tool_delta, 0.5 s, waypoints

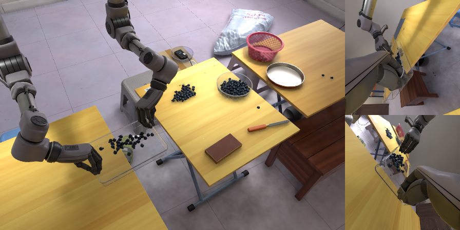R -260 806 461, 39 88 -27, 82 -20 53, 0, tips 14 41 124, 21 52 125, 5 54 126, -11 55 122, -28 48 109. L -86 805 660, 15 88 -44, 83 13 54, 0, tips 14 -41 124, 21 -53 125, 5 -53 126, -11 -54 122, -28 -48 109. Base. Camera 905, 1 75 66, 100 -1 0

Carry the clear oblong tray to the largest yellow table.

R500499500500500501500t508537478i498479490m500486493r501492496l500501500 L500499500500500499500t507461476i498523488m500513494r501508496l500499500 B492380490
